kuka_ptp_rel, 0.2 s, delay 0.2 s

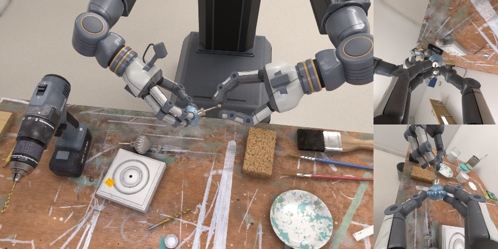R joints 6 89 174 62 -75 -26, 725 -34 127, 34 82 -46, 87 -9 48, 30, tips 0 -25 145, 12 23 146, -12 22 146. L joints 8 91 208 64 -87 -156, 716 38 149, 17 -88 -43, 88 34 -33, 13, tips 0 16 146, 12 -14 147, -12 -15 147. Torso joints 519. Camera 1081 48 660, -52 -13 -85, -15 99 -6

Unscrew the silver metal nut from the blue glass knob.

R: GRIP(15.3)
L: GRIP(11.2)
L: SET_thumb({thumb_x 0.0, thumb_y -2.6, thumb_z 0.0})
L: SET_index({index_x 0.0, index_y 2.3, index_z -0.4})
L: SET_middle({middle_x 0.0, middle_y 2.9, middle_z 0.0})
